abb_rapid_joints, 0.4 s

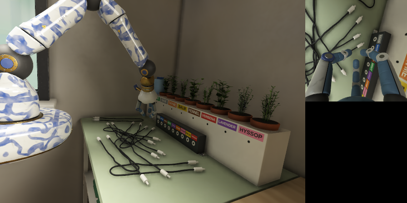R joints -4 36 -3 105 52 32 -30, 584 109 108, 26 39 -88, 95 -25 18, 25, tips 0 -21 146, 18 10 147, -18 10 147. Torso joints 510. Base. Camera 214 -677 321, 44 88 -17, 90 -43 8
MoveAbsJ [-3.6,36.2,-2.9,105.5,51.6,31.6,-29.6], vmax, fine, tool0;
g_MoveTo 25.0;
Set_thumb [0.0,-20.6,146.3];
Set_index [17.8,10.2,146.7];
Set_middle [-17.8,10.2,146.7];
Set_torso [510.0];
Set_base [0.0,0.0,0.0];

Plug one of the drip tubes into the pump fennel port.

MoveAbsJ [-2.9,43.3,1.3,103.5,61.2,21.4,-32.4], vmax, fine, tool0;
g_MoveTo 25.2;
Set_thumb [0.0,-20.7,146.4];
Set_index [18.0,10.1,146.1];
Set_middle [-18.0,10.1,146.0];
Set_base [-0.1,-0.1,0.0];
